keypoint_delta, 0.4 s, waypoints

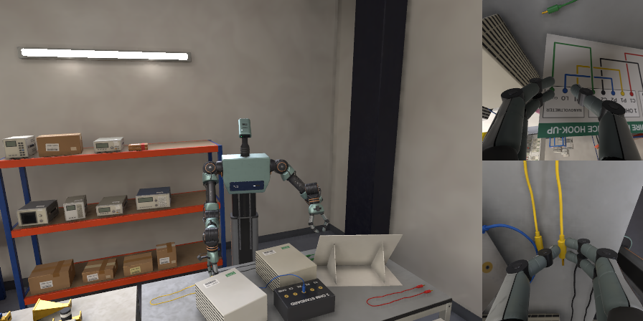R -169 897 1390, 0 100 0, -41 0 91, 6, tips 0 -12 144, 12 11 146, -12 11 146. L 429 710 1519, 12 91 -39, 99 -9 11, 24, tips 0 21 145, 12 -20 147, -12 -20 147. Base. Camera 939, 0 19 98, 100 2 0

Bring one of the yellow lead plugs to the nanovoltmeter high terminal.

R500498500498501506503500495t500522488i500482492m500483492 L500500500496501500505500501t500501500i500500500m500499500 B500500500
